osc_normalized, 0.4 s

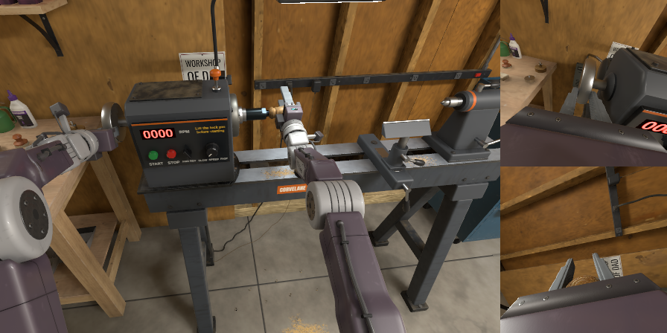R 826 -222 220, 98 -1 22, 22 1 -97, 43. L 689 303 208, 92 1 -38, 1 -100 0, 27. Camera 16 -7 612, 76 -10 -64, -13 -99 0

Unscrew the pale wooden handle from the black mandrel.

[-0.077, -0.002, 0.070, -0.008, -0.163, 0.001, 0.40, 0.019, -0.001, -0.005, 0.000, 0.008, -0.003, 1.00]
